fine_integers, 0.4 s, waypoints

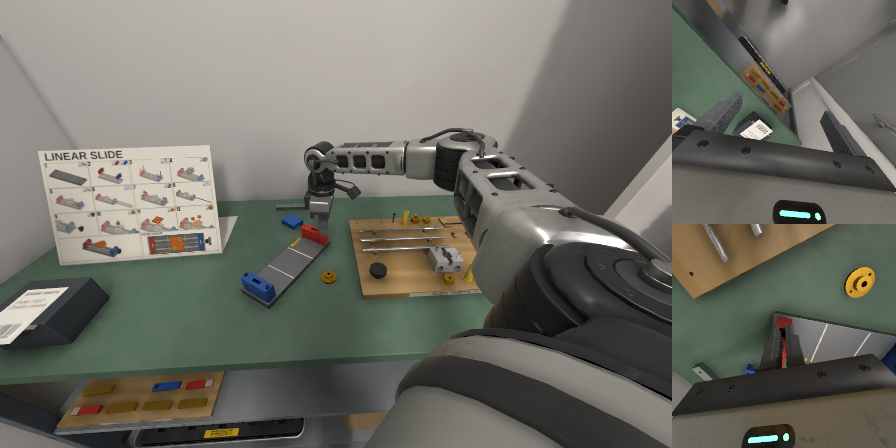R 499 -380 63, 0 0 -100, -65 76 0, 7. L 420 261 301, 0 0 -100, 0 100 0, 110. Base. Head -43 36. Camera 104 -60 451, 59 -55 -59, -68 -73 0
49939,-38002,6313,10976,-29432,-21,713,42000,26147,30115,-22,31412,4,11000,0,0,0,-7494,6278

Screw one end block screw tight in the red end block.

50012,-37938,6316,10733,-29595,-66,1713,42013,26168,30109,-21,31412,1,11000,-9,-4,-2,-7490,6278
